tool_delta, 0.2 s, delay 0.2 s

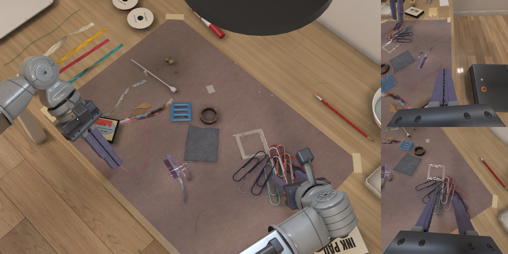R 208 985 385, -12 81 58, 98 0 21, 40. L -153 964 412, 53 72 -45, -63 -2 -78, 1. Camera 1046, 0 89 46, 100 -1 0

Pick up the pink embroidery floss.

R500500500 L546498470499532490504
